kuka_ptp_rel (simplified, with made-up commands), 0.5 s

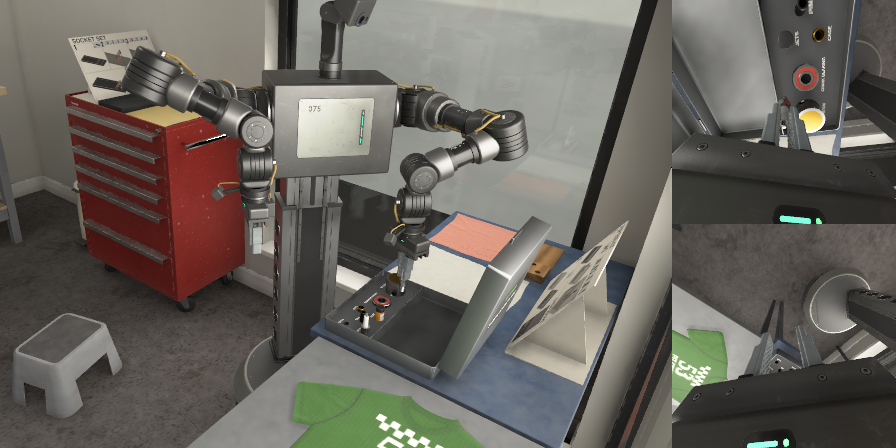R joints 123 38 -127 135 -62 8 90, 399 -268 234, 0 0 -100, -100 0 0, 34. L joints 97 16 -113 115 -68 -2 116, 434 119 128, 0 0 -100, -95 -31 0, 11. Torso joints 781. Base. Camera 1596 -469 916, -84 28 -45, 29 96 7

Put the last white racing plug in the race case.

R: PTP_REL {A1 0.16, A2 0.09, A3 0.02, A4 0.04, A5 -0.03, A6 0.14, A7 -0.03}
L: PTP_REL {A1 -0.37, A2 -17.30, A3 1.79, A4 -20.19, A5 -0.65, A6 7.33, A7 -10.12}
L: GRIP(6.2)
SET_torso({t1 -0.9})
